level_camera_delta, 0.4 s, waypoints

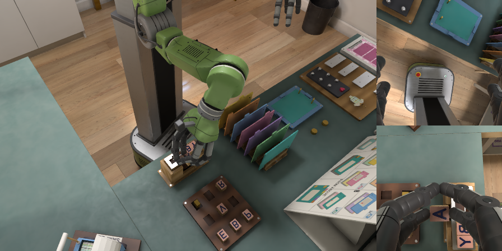R -4 661 376, -38 87 -31, -61 2 79, 0, tips 18 -5 147, 18 7 146, -18 19 147, -18 -20 146. L 333 548 847, 11 94 -33, -47 -24 -85, 126, tips 18 74 147, 18 -74 147, -18 -74 147, -18 74 147. Base. Camera 805, 1 81 59, 100 -1 0

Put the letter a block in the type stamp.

R482521538501501501500t500502498i500495498m500496499r500504499 L500500500500500500500 B500500500
